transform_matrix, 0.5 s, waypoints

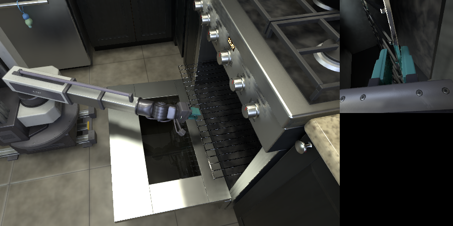R 832 -304 417, 92 1 -38, -38 0 -92, 18. Base. Camera 588 -881 1304, 11 56 -82, 98 -20 0
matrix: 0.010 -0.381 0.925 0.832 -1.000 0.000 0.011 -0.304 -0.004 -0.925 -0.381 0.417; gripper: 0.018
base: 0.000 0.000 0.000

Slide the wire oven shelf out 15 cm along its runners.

matrix: 0.009 -0.393 0.919 0.830 -1.000 0.001 0.011 -0.305 -0.005 -0.919 -0.393 0.416; gripper: 0.058
base: 0.000 0.000 -0.001
